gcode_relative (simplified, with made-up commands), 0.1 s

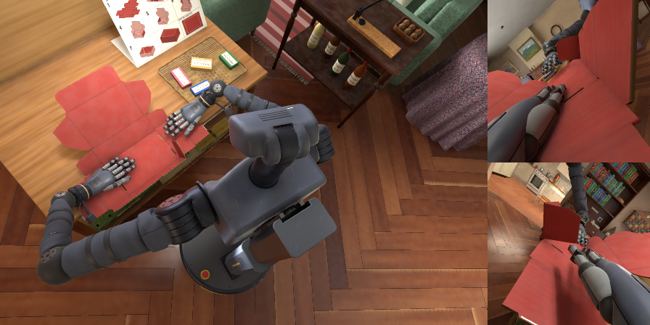R 467 0 767, -6 36 -93, -15 92 37, 29, tips 55 104 74, 27 144 96, 4 153 102, -18 145 97, -40 123 85. L 399 334 725, 11 -44 -89, -21 86 -46, 28, tips 49 -105 75, 27 -143 97, 5 -153 102, -17 -145 98, -40 -123 85. Base. Camera -81 271 1917, 24 -32 -91, -52 -84 16

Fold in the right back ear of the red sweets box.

T1 G91 G1 X6.0 Y-20.5 Z3.2 A-2.1 B0.2 C-3.3 S29.3
T2 G91 G1 X0.0 Y0.0 Z0.0 A0.0 B0.0 C0.0 S24.4
T2 M100 (middle) 0.0 -0.7 -1.3
T2 M100 (ring) 0.8 2.2 2.3
